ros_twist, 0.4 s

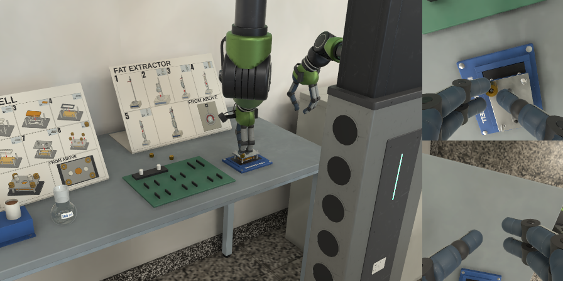R 388 -289 142, 0 0 -100, -95 -32 0, 20, tips 0 -19 146, 12 18 146, -12 18 146. L 364 -14 62, -1 0 -100, 94 -34 -1, 8, tips 0 13 145, 12 -11 146, -12 -13 146. Base. Camera -678 854 681, 75 -53 -40, -57 -82 2

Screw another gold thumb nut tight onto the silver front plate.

right_twist: {linear: {x: 0.000, y: 0.000, z: 0.000}, angular: {x: 0.00, y: 0.00, z: 0.00}}
right_gripper: {position: 0.020}
right_thumb: {thumb_x: 0.000, thumb_y: 0.000, thumb_z: 0.000}
right_index: {index_x: 0.000, index_y: 0.000, index_z: 0.000}
right_middle: {middle_x: 0.000, middle_y: 0.000, middle_z: 0.000}
left_twist: {linear: {x: 0.000, y: 0.006, z: -0.001}, angular: {x: 0.01, y: -0.01, z: 1.97}}
left_gripper: {position: 0.011}
left_thumb: {thumb_x: 0.000, thumb_y: 0.002, thumb_z: 0.000}
left_index: {index_x: 0.000, index_y: -0.005, index_z: 0.003}
left_middle: {middle_x: 0.000, middle_y: 0.000, middle_z: 0.000}
cmd_vel: {linear: {x: 0.000, y: 0.000}, angular: {z: 0.000}}
